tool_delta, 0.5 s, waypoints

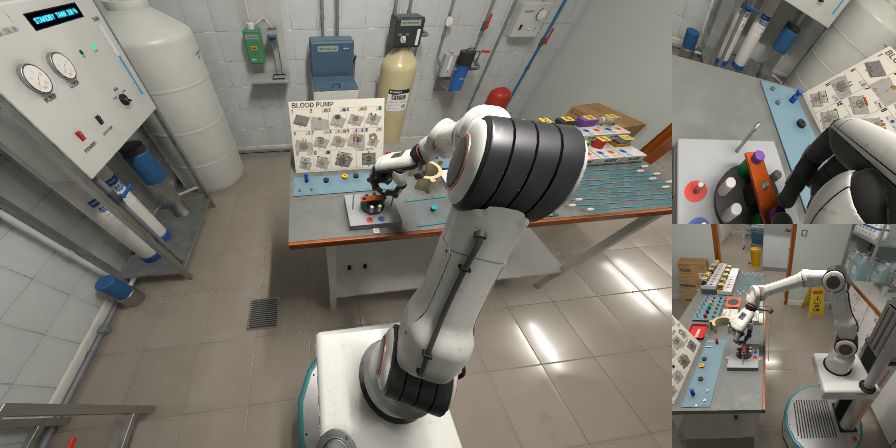R 178 578 625, 0 100 1, -82 0 57, 0, tips 24 50 154, 26 79 157, 9 64 89, -14 60 79, -31 60 72. Base. Camera 671, 0 77 64, 100 0 0

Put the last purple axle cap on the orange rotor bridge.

R500500503500500500501t501504498i500495498m500500500r500500500l501500500 B500500500
